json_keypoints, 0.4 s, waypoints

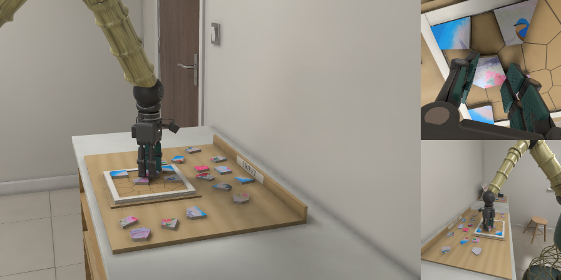R 669 -44 852, 0 0 -100, -52 -85 1, 44. Camera 365 -1326 1342, 34 89 -29, 94 -35 2
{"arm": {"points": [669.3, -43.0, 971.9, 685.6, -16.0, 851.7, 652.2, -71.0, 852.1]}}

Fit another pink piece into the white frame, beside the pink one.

{"arm": {"points": [669.2, -42.3, 970.8, 688.7, -10.1, 850.7, 649.0, -75.5, 851.0]}}
